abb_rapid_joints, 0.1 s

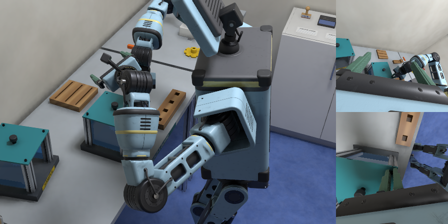R joints 121 27 -116 121 101 -67 165, 342 -97 190, 0 0 -100, -98 -20 0, 9. L joints 72 59 -13 131 93 -69 -137, 377 196 530, 61 -74 -29, -63 -68 39, 110. Torso joints 513. Base. Camera -10 1374 1325, 13 -77 -62, -98 -19 3
T_ROB_R: MoveAbsJ [121.2,27.1,-116.0,120.8,100.5,-67.4,165.5], vmax, fine, tool0;
T_ROB_R: g_MoveTo 8.7;
T_ROB_L: MoveAbsJ [72.4,58.6,-13.4,131.2,93.3,-69.2,-137.0], vmax, fine, tool0;
T_ROB_L: g_MoveTo 110.0;
Set_torso [513.2];
Set_base [0.0,0.0,0.0];

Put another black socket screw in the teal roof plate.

T_ROB_R: g_MoveTo 23.7;
Set_base [0.0,-0.2,0.0];
